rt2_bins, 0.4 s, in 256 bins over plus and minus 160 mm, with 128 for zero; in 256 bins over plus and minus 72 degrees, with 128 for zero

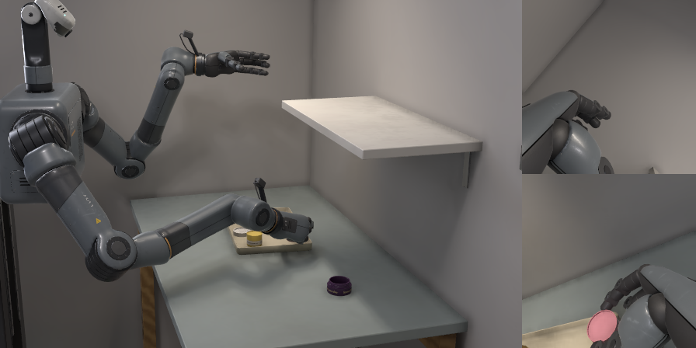R 670 -25 63, 9 84 -53, 98 -18 -12, 22, tips 16 20 124, 26 72 125, 6 45 65, -13 42 58. L 584 236 454, 76 -64 -11, -64 -76 -5, 96, tips 17 13 122, 29 -106 124, 6 -107 125, -18 -107 121. Camera 403 -1861 754, 9 96 -28, 100 -10 0

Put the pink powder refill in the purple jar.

0 163 63 136 128 128 114 237 128 128 128 128 128 128 128 128 128 128 128 128 128 128 128 128 128 128 0 128 128 128 128 128 128 128 128 128 128 128 128
